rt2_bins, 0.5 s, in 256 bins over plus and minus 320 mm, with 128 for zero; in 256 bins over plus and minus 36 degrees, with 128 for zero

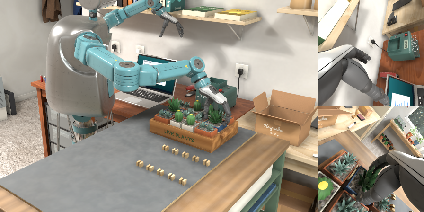R 578 -435 100, -1 -2 -100, 77 -64 1, 71, tips 15 3 125, 22 89 126, 4 89 126. L 468 400 264, 0 0 -100, -100 0 0, 96, tips 15 12 123, 21 -106 124, 4 -106 125. Base. Camera 276 -1779 695, 5 93 -37, 100 -5 1

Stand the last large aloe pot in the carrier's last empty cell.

0 128 128 130 128 128 128 51 128 128 128 128 129 128 128 129 128 128 128 128 128 128 128 0 128 128 128 128 128 128 128 128 128 128 128 128
